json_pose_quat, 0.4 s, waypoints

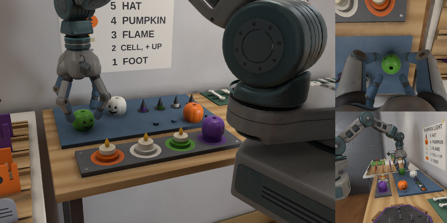R 608 208 63, 0 0 -100, 90 43 0, 72, tips 0 -45 157, 46 0 157, 0 46 158, -46 0 158. Camera -85 557 377, 67 -63 -38, -67 -74 4
{"arm": {"position": [0.608, 0.208, 0.063], "rotation": [0.001, -0.535, -0.845, 0.000], "gripper": 0.072, "thumb": [0.000, -0.045, 0.157], "index": [0.046, 0.000, 0.157], "middle": [0.000, 0.046, 0.158], "ring": [-0.046, 0.000, 0.158]}}

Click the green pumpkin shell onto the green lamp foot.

{"arm": {"position": [0.608, 0.208, 0.044]}}
